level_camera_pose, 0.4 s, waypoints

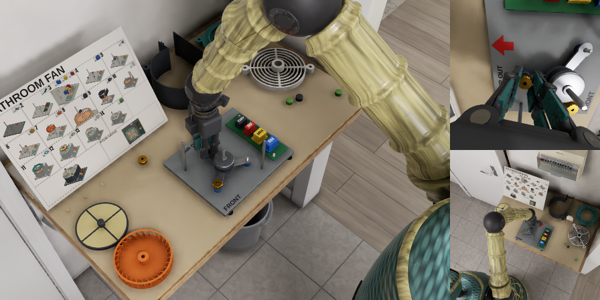R -51 1090 824, -1 100 0, 53 0 -85, 21. Base. Camera 2008, 0 80 60, 100 0 0
R487773456499600500553500415021 B500500500

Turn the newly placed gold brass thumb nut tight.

R487773456499600500518500402000
